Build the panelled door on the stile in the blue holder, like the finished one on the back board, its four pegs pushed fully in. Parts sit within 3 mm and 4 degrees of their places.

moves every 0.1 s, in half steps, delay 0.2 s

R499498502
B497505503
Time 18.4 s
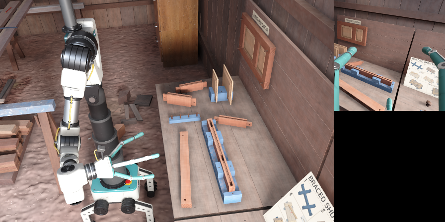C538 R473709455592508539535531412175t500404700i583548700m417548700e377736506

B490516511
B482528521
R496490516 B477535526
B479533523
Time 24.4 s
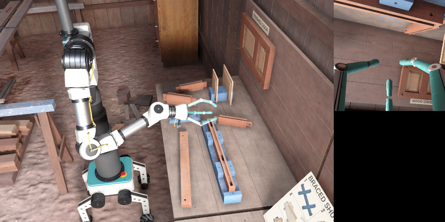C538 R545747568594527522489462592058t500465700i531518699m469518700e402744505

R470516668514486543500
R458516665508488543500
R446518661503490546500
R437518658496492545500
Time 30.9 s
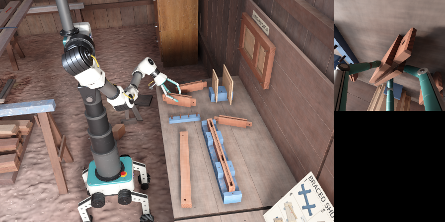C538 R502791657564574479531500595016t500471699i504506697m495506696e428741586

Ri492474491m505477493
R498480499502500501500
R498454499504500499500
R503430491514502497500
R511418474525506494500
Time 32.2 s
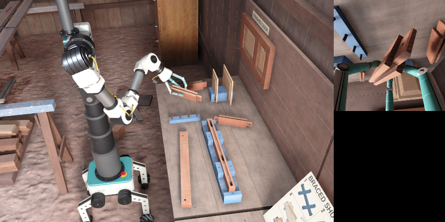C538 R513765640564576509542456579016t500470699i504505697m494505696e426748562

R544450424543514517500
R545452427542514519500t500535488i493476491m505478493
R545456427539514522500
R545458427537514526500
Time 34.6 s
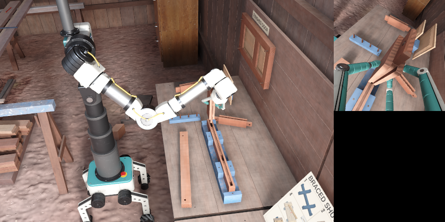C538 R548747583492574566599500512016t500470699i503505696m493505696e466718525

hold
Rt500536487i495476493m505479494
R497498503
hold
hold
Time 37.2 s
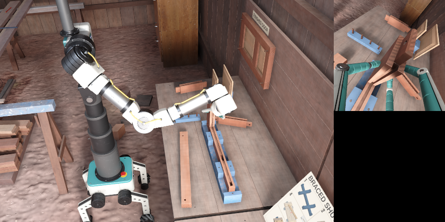C538 R548758580492567573599497514016t500470698i504505697m494505696e462720521

Rt500510498i499494499m501494499
Rt500499500i501500500m499500500
Rt500498500m498500500
R497500503t500498500i502500500m498500500
Rt500499500i502500500m497500500
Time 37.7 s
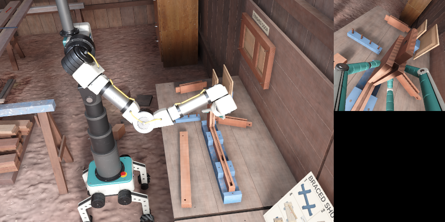C538 R549758580492567574599497514020t500468698i505507697m493506697e462720521

Rt500495500i508503500m492503500
Rt500487501i522510501m479511502
Ri525512502m480511503
Rt500494501i517508502m486508502
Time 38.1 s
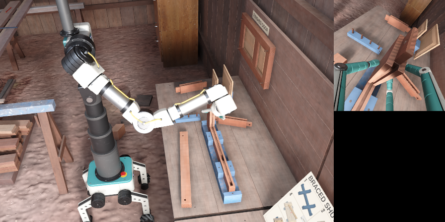C538 R548758580492567573599497514039t500461699i515511698m482511697e462721521

R499494497t500501500i507503501
R500478481t500503500m498501500
R502458458t500504500
R504436440498498495500t500504500m499500500
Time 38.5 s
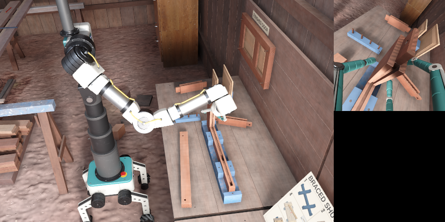C538 R549758579492567573599497514065t500456700i532519700m469519699e462720520

R508426431493496489500t500502500i499499500m501499500
R517418440487494478500t500505500
R529420455479492469500t500503499i496498499m503498499
R541424481475490463500t500510498i487493497m512493497
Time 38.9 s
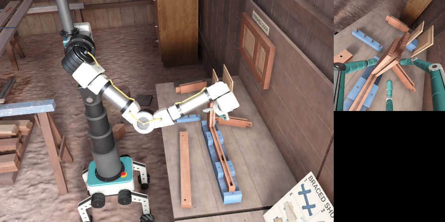C538 R551746568495570571598491516061t500461700i531518700m469518699e464715514

R551430499473488463500t500502500i498499500m502499500
R557440518473488463500i504502501m496502501
R559448530472488465500m493504502
R559458542470486464500
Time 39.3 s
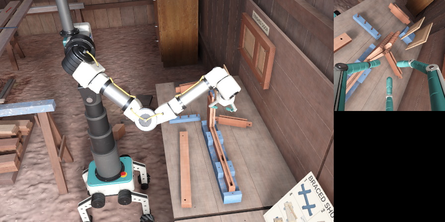C538 R560735565507580560593474525052t500466699i527516699m473516699e468709514

R556466550470486466500
R553476559468484465500
R547484566469484468500
R539496569467482469500
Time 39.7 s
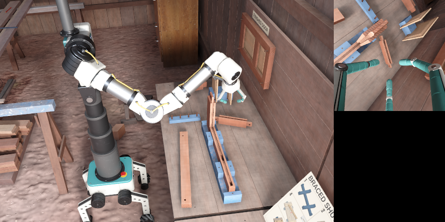C538 R571730572519587546584461538057t500465699i530517699m470518700e474703520

R533506573467482469500
R524520575466482471500
R515530576465482473500
R503542573465480475500
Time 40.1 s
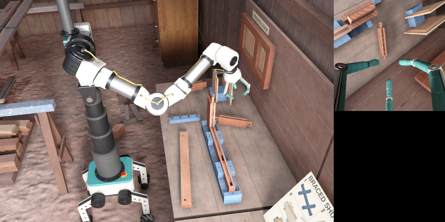C538 R579731583531590531571456555057t500465699i530517699m470518700e478701527

R494552570463480478500
R485564565462480480500
R480572561462480480500
R474580554462478482500
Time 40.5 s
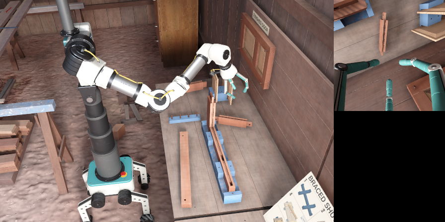C538 R580740594540590516558462572057t500465699i530517699m470518700e478704535

R472586549459478483500
R470594542458478487500
R469602538459478490500
R475608527460478492500
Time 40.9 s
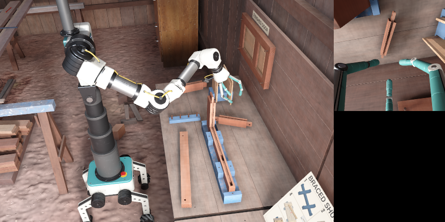C538 R576755601548588500544476586057t500465699i530517699m470518700e476710540

R482612521462480493500
R495604509468484495500
R505588504477488498500
R506556500487494500500e499500525
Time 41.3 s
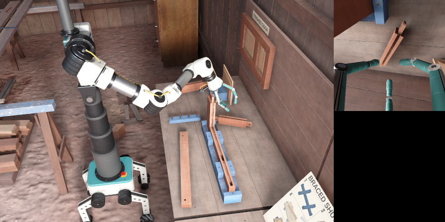C538 R573774604552584486533495594057t500465699i530517699m470518700e473714547

hold
R500506500
hold
hold
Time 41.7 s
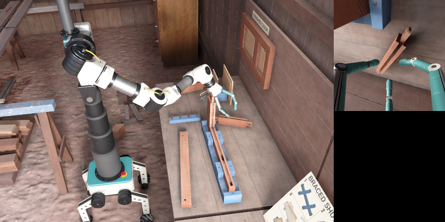C538 R574781604553583483530500595057t500465699i530517699m470518700e473715550

hold
R504514499
R509532499
R511544498
R511544498
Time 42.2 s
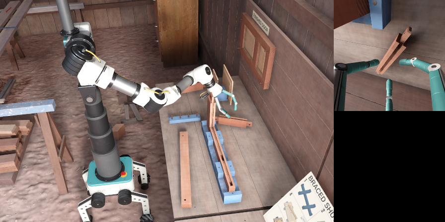C538 R575783603553583483530500595057t500465699i530517699m470518700e473715552

R510538497499500497500
R507534498
R504526499
R503518499
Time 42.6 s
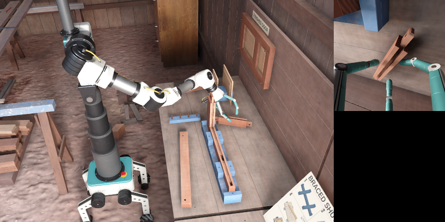C538 R577790603553583483531500595057t500465699i530517699m470518700e472716555

R501508498
R499502502
hold
Rt500502500i498499500m502499500
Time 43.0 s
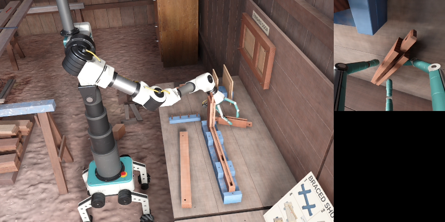C538 R578794602553583483531500595057t500465699i530517699m470518700e471716557

Rt500505500i496498500m504497500
Ri496498500m504497500
Rt500505500i496498500m504497500
Rt500505500i496498500m505498500
